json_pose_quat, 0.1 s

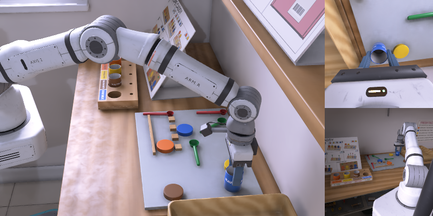R 590 -488 877, 0 1 -100, 38 92 0, 46. Camera 65 -1147 1626, 35 76 -55, 91 -42 1
{"arm": {"position": [0.590, -0.488, 0.877], "rotation": [0.001, -0.196, -0.981, -0.002], "gripper": 0.046}}

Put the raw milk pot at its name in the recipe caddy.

{"arm": {"position": [0.589, -0.486, 0.886], "rotation": [0.002, -0.196, -0.981, -0.003], "gripper": 0.036}}
